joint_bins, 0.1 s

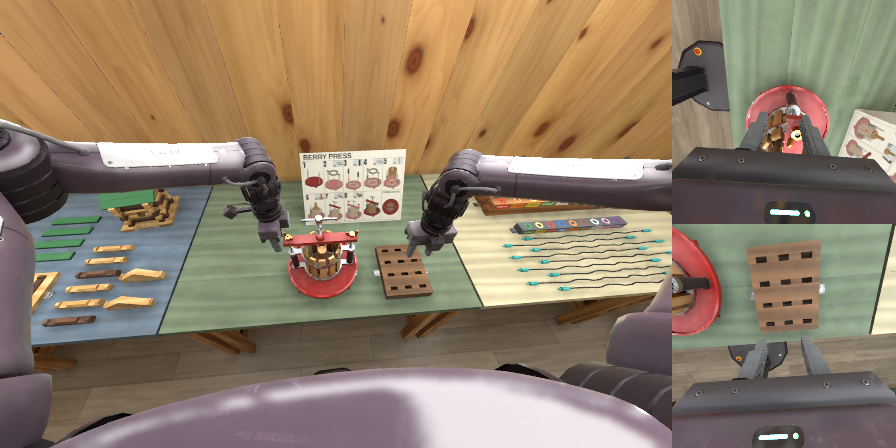R joints 108 56 -126 109 -66 2 -38, 439 -280 222, 0 0 -100, -2 -100 0, 44. L joints 103 24 -121 90 -65 12 64, 512 121 233, 0 0 -100, 100 -2 0, 42. Torso joints 894. Base. Camera 131 -8 779, 61 -6 -79, -10 -99 0

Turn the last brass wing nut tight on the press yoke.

128 128 128 128 128 128 128 102 126 122 130 123 127 129 130 99 128 128 128 128
